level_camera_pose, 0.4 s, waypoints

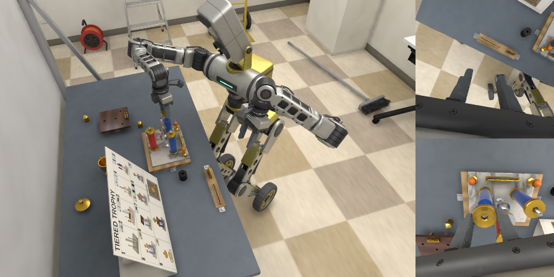R -223 926 1034, 0 100 0, 51 0 -86, 39. L 104 813 748, -26 95 -14, -48 0 88, 42. Base. Camera 1106, -3 73 68, 100 4 0
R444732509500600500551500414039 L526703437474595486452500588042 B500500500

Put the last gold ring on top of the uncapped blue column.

R444734508500600500551500414029 L526703437474595485451500587042
